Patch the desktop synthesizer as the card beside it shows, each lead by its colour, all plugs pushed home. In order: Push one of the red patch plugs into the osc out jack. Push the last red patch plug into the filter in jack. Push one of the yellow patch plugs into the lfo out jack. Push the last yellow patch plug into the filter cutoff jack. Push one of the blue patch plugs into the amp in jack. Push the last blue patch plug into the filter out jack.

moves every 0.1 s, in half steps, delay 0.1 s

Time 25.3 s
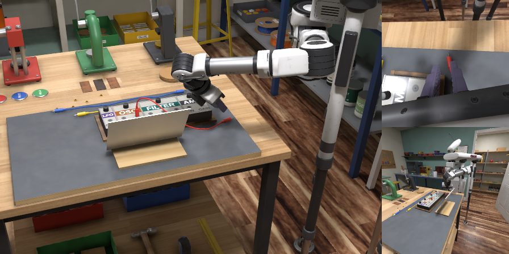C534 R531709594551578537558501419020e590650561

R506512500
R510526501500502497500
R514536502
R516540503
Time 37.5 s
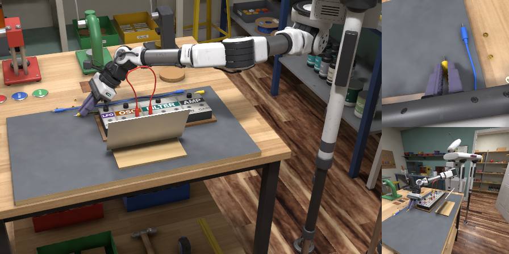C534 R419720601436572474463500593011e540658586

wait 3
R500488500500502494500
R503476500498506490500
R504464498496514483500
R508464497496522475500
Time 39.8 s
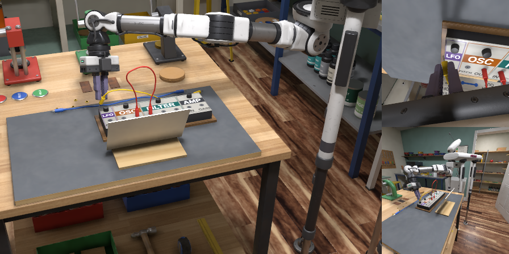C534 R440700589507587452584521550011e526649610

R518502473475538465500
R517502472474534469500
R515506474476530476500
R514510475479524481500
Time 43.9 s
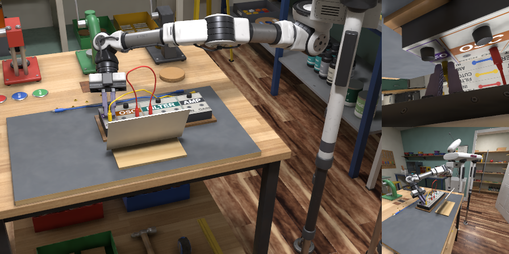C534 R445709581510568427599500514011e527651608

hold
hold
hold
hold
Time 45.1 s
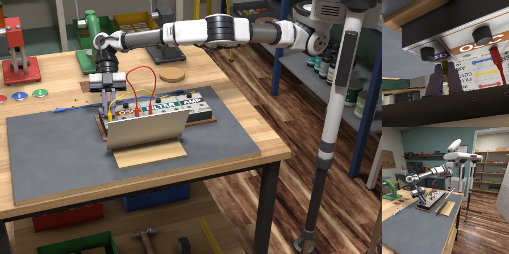C534 R445709581510568427599500514011e527651608

hold
hold
hold
hold
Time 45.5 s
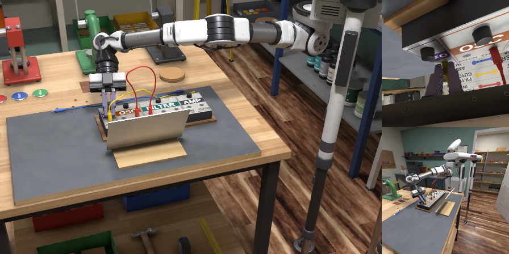C534 R445709581510568427599500514011e527651608

hold
hold
hold
hold
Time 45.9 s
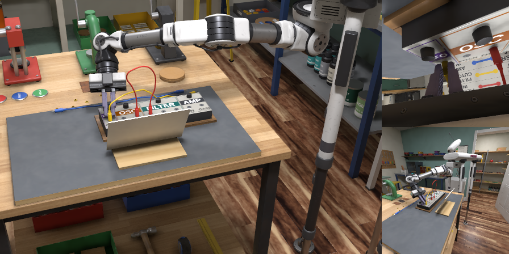C534 R445709581510568427599500514011e527651608

hold
hold
hold
hold
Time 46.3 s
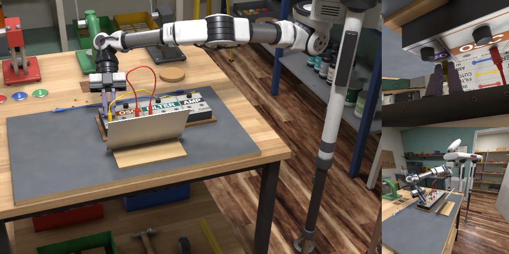C534 R445709581510568427599500514011e527651608

hold
hold
hold
hold
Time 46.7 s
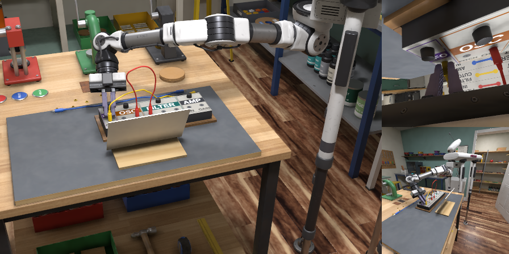C534 R445709581510568427599500514011e527651608

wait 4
R500502500500500500515
hold
hold
hold
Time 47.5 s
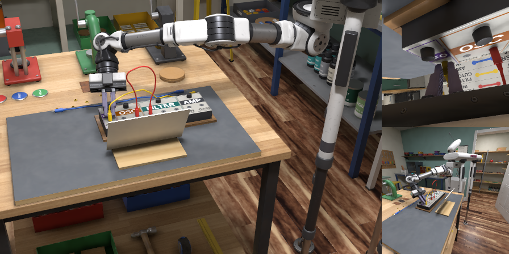C534 R445709581510568427599500514011e527651608

hold
hold
R499492507
R496482520503502500500
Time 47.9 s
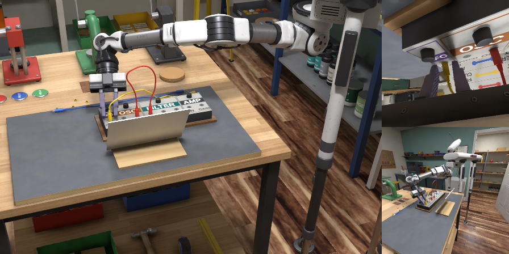C534 R445709581510568427599500514026e527651608

R491468537508506499500
R489458552517512502500
R492456563527518503503
R504462568540526500500
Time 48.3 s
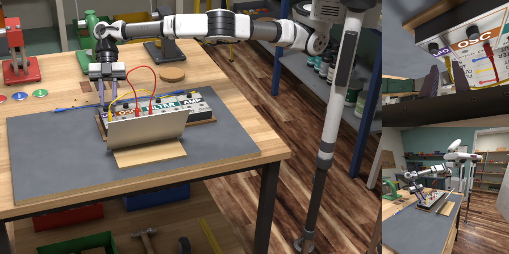C534 R444703589506574433600500508026e527647609

R527472569549532498500
R554482569554536497500e567476412
R578492566555536492500e576502399
R594500562555536490500e579516402
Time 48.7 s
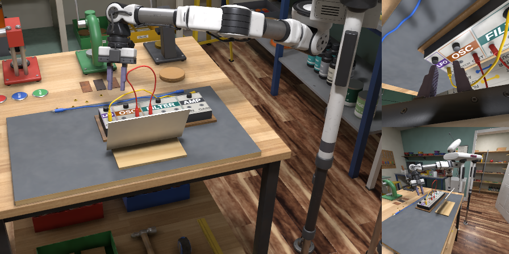C534 R452698605494593465598500483029e541640593

R603504562553536486500e576522415
R606504562553536483500
R606504562551536479500
R607508560551538473500
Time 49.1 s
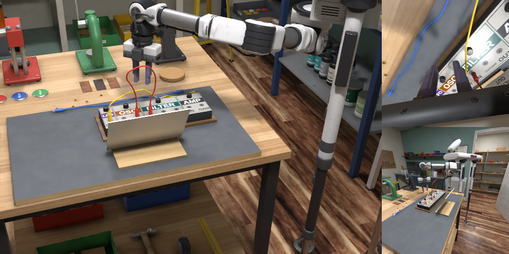C534 R473698617500600501591501458029e555645578

R603512559548538470500
R595520555548538467500
R585528549545536465500
R572538540540536464500
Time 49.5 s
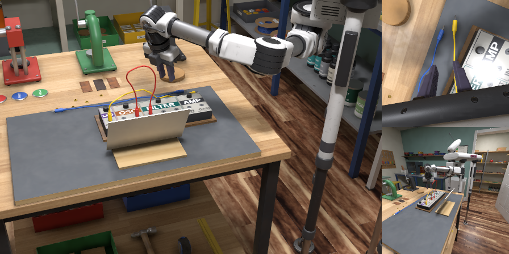C534 R490701627520594526579500439029e559654572

R557544532535532467500e482560503
R543542524528528469500e478538510
R529530515520518478500e485516508
hold
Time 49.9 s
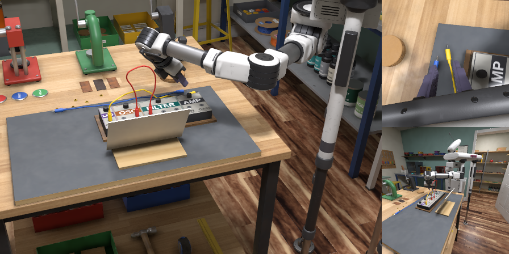C534 R501709634548578540564500423029e555666573

R504504501503502497500
hold
hold
R506512502500500500495
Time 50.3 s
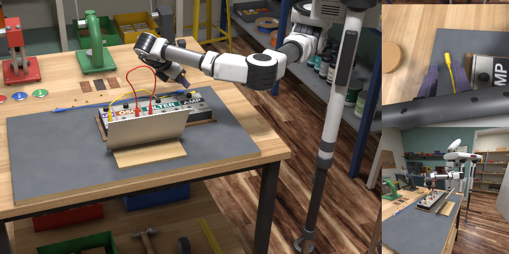C534 R501710634549577540563500422029e555666573

R515524508
R522534511499502499500
R523536513
R521534513
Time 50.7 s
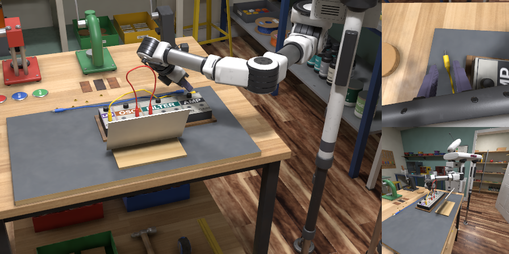C534 R504715635550577539562500422024e556668572

R518530510
R512522508
R507516507
hold
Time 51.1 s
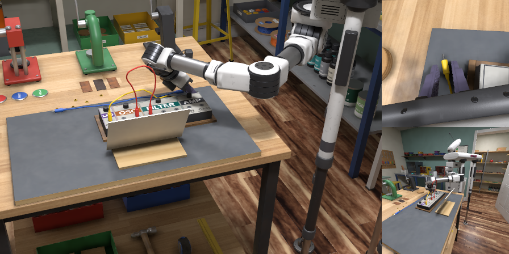C534 R507721638550577539562500422024e558672571

hold
hold
R500500500500500500476
hold
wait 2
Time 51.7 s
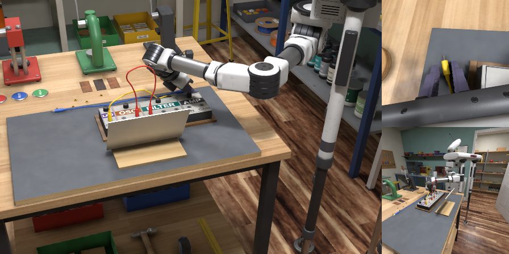C534 R508721638550577539562499422016e558672571

hold
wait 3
R499486499496498504500
R497470497492492509500
R493452496485484516500e523446489
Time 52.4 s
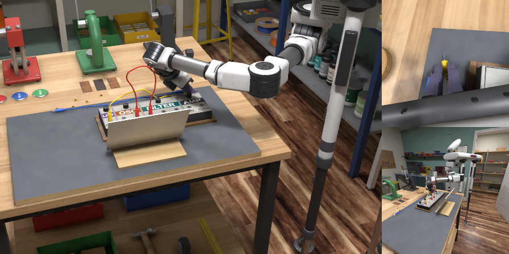C534 R507720638548579538563499422011e558671571

R488444495480476522500e532428488
R483440493472468529500e538416491
R477444487466462532500
R470454476459458531500
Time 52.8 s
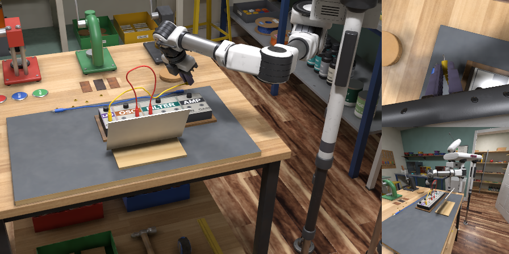C534 R504707636524593529578499438011e566654568

R465466464456458528500
R459478453455460527500e509446514
R456488445453460523500e492478512
R451492441452460518500e473488519
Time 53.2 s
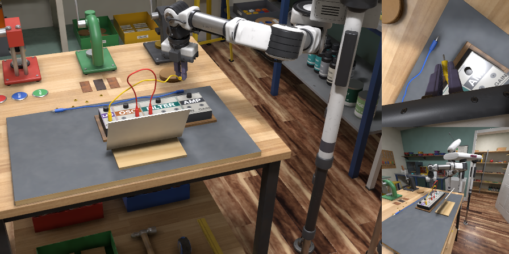C534 R498702629503600506591500460011e569642570

R451492438450458517500e463484526
R452492439448458513500e454482534
R458494439448458507500e447476544
R464496438446460503500e444470552
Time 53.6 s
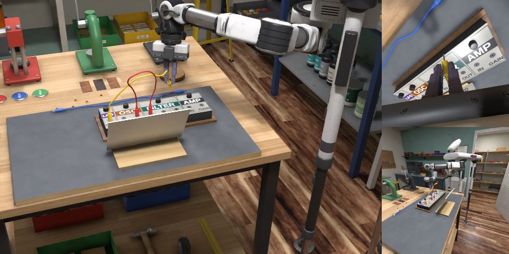C534 R487700615498595468600500492011e559639577

R474498439446460500500
R486500440449460497500
R496502441450460493500
R504506447457466491500e456494547
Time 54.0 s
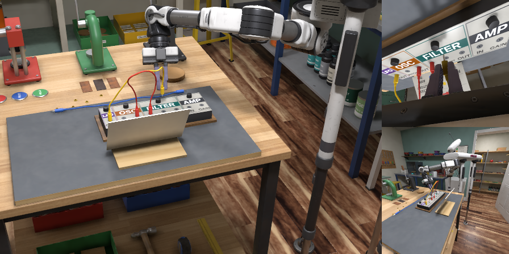C534 R484700603513577438598500520011e548635588

R506510454465474491500e465500536
R506514466478484494500
R506514476488490495500
R505510488
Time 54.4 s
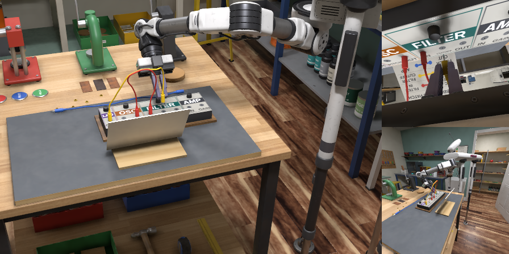C534 R485702595525564428594500533011e543636592

R503504497499498499500
hold
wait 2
R499502499
R499508499
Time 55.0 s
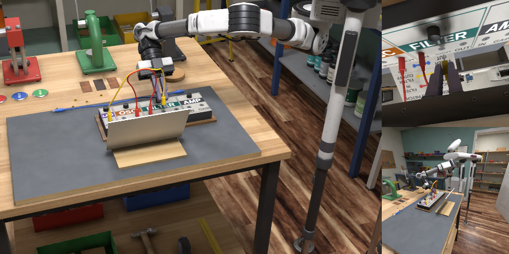C534 R485703595526564428594500534011e543636592

R499512499
R497512500
R499508501499500501500
R500508500
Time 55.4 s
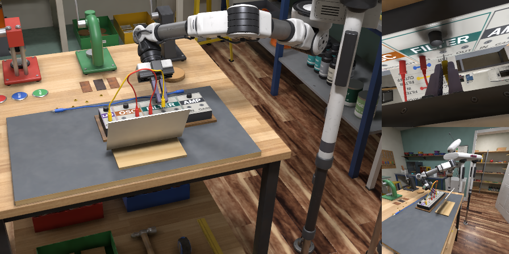C534 R485705595526564428594500534011e542638592

R500510500
R500512500
R500512500
R500514500
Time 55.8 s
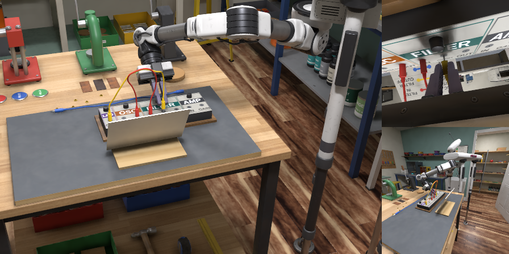C534 R485707595526563427594501534011e542638592

R500516500
R500518500
R499516501
R500518500
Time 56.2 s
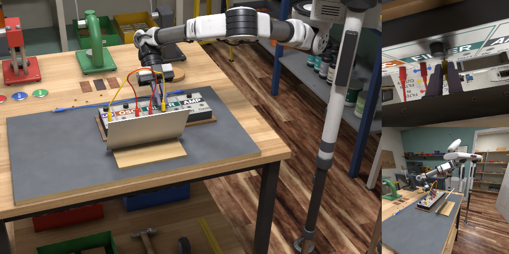C534 R485708595526562426594501534011e541639593

R500520500
R500520500
hold
R497512500
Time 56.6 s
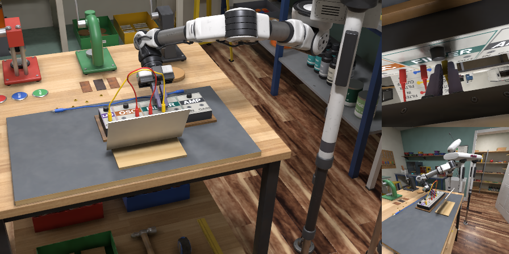C534 R485709595526562426594501534011e541640593

R497506500
R499502499
hold
hold
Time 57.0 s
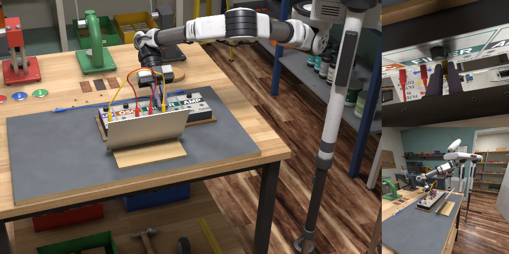C534 R485709595527563427594500534011e541640592

R499502501501500501515
hold
hold
hold
hold
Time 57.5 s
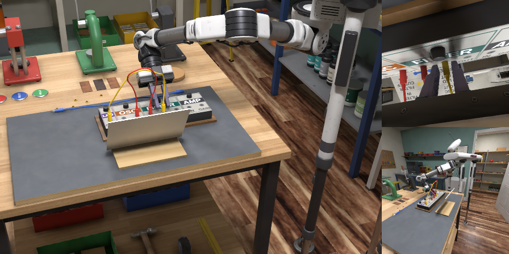C534 R485709595526564427594501534026e541640592

hold
R499494504
R494484516503502500500
R489476528506506502500
R485470538513514503500
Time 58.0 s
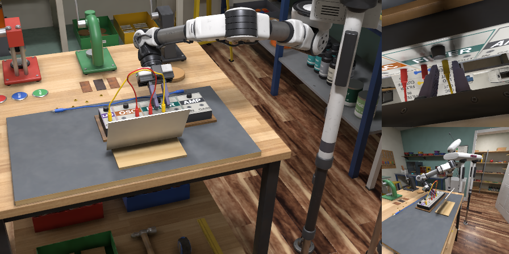C534 R484707597526565428594500534026e541639593

R485470541522522506500
R485470541533532508500
R487474539542540507503
R488476540547544504500
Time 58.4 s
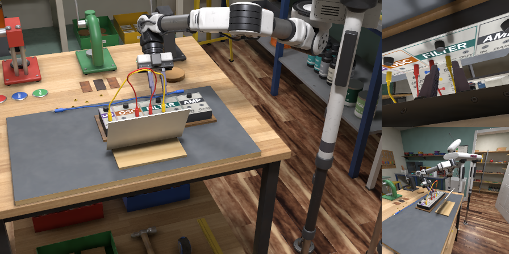C534 R481702605510577437599501517026e548634589

R491482543547544501500e549522445
R497488543548544497500e542540444
R503496545548546494500
R510502549546546490500
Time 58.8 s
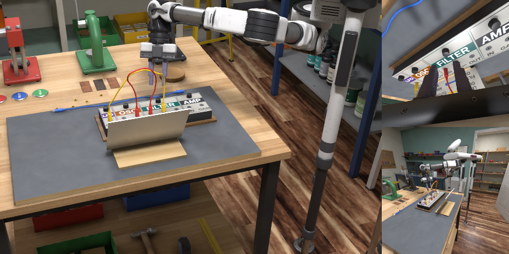C534 R480698613495594465599500485029e557639579

R516506551545544486500
R519508551546544482500
R517510550544546478500
R517512547541546475500
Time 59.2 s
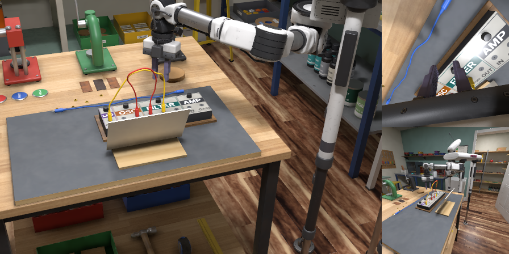C534 R483700624498600498589500455029e558650574

R517516544538546472500
R515520537537544471500
R512524532535544467500e453546525
R511528526530546463500e447514539
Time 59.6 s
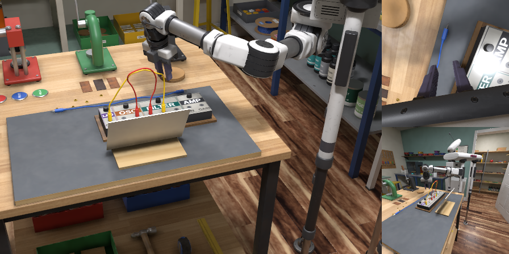C534 R486703632521595521571500430029e551661576

R510530525527546460500e445486550
R510528522523544462500e443474559
R510526519521540465500e443484562
R508520515515534468500e447496560
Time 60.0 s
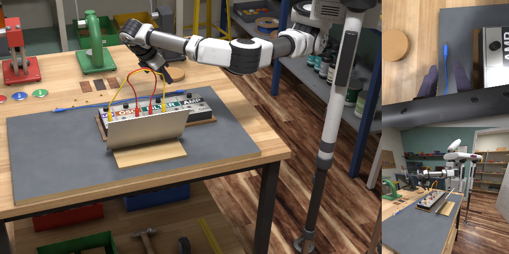C534 R488709637552581527546500411029e539658587

R505514510510524477500e463502545
hold
R501502501
hold
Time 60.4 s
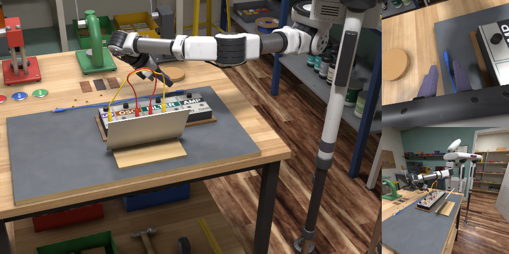C534 R489711639566571524533501406029e534658593

hold
R509510502499500499495e503488500
R520520504500500497500e504482498
R530530508500500497500e507490493
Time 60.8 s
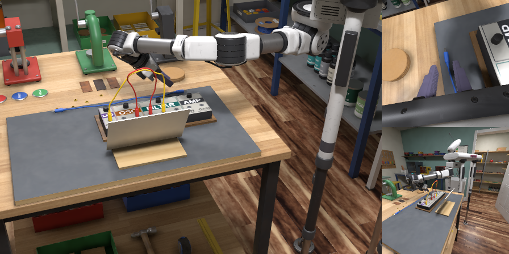C534 R490712639566571523533500406029e535656593

R532532509500500497500
R527530508
R523526504
R517520505
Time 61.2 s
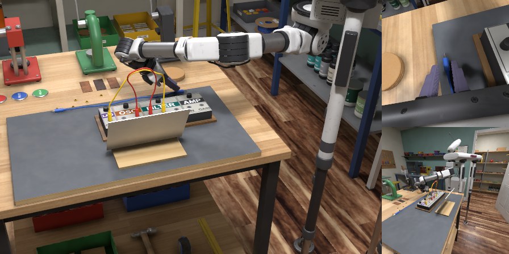C534 R496718641567570523533499406024e537657590

R513514503
R506508502
hold
hold
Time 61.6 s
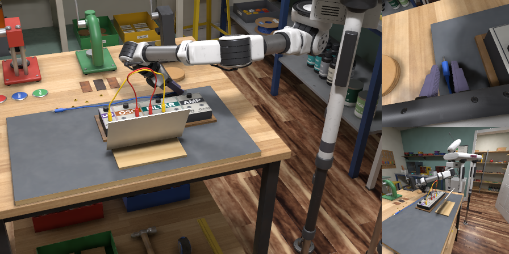C534 R498721641567570523533499406024e538658589

R500500500501500499477
hold
hold
hold
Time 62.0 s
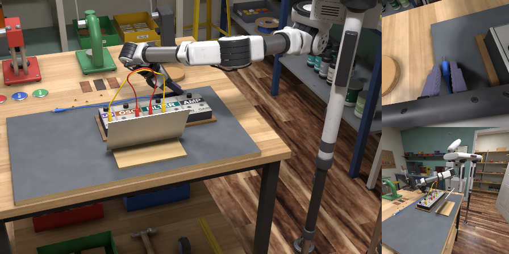C534 R498721641568570524533500406011e537658589

hold
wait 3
R500486500497496503500
R499470501495492509500
R497456500493482517500
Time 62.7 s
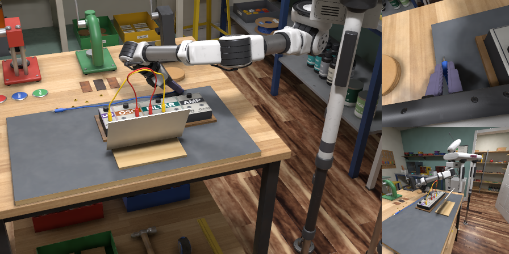C534 R498718641565572524535499406010e539656588

R497452500489472525500
R497450497484462534500
R497450497478456537500e574436459
R499456489474454538500e575464454
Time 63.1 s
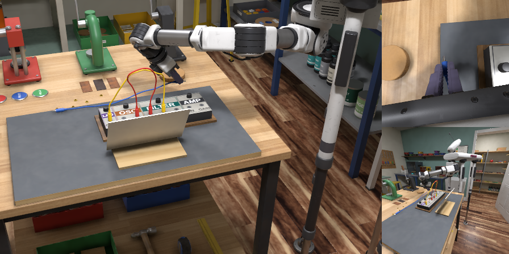C534 R497708641542586528557499418010e551643581

R500464479471454536500e571490453
R501474466468454533500e563504457
R504482456465454530500e556506464
R507490447462454528500e548502473
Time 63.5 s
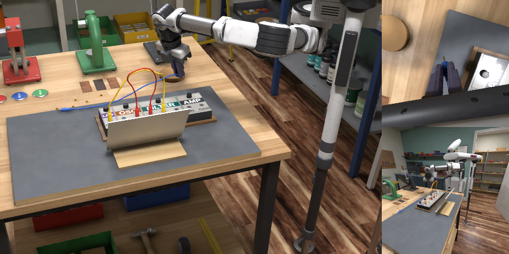C534 R497703635513598516580499440010e564642573

R508492443460454524500e539492484
R506492442457452521500e524490492
R509494441456452517500e510492498
R509494444455454514500e493492507
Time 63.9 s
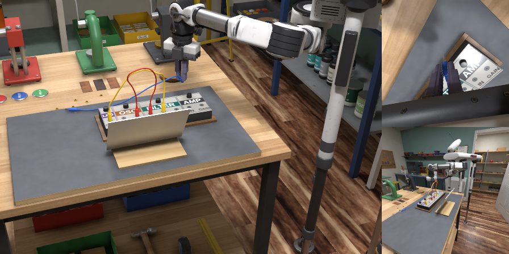C534 R499701623497599488595499470010e569641571

R509494444454454510500e488468519
R510496447452454506500e473472524
R513498450452452503500e460486526
R513502452453454499500e454490531
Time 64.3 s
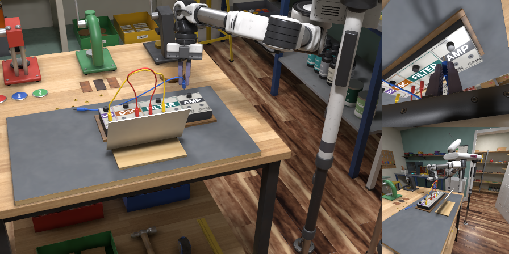C534 R502700613501590457600499502010e565637575

R513502455456456496500
R513504461461462492500
R512510465468468493500e468480533
R511514472480480496500
